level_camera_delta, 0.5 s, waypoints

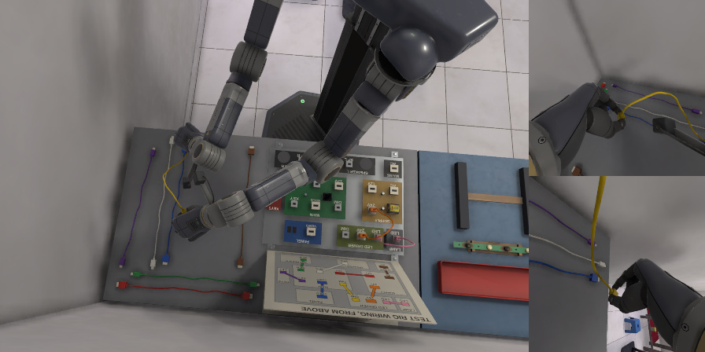R -218 1117 384, 12 95 29, -86 -4 50, 2, tips 15 34 125, 16 59 126, 6 44 65, -10 41 58, -21 40 53. L -213 1009 143, -26 90 34, 81 1 59, 3, tips 16 -33 124, 16 -58 126, 6 -44 64, -10 -43 57, -22 -41 52. Base. Camera 1206, 1 97 24, 100 -1 0

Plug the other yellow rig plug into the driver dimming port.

R480476485474517525498t501508498i501493498m500500499r500500499l500500500 L540457513520499514497t501487495i502514495m500500499r500499499l500500499 B500500500
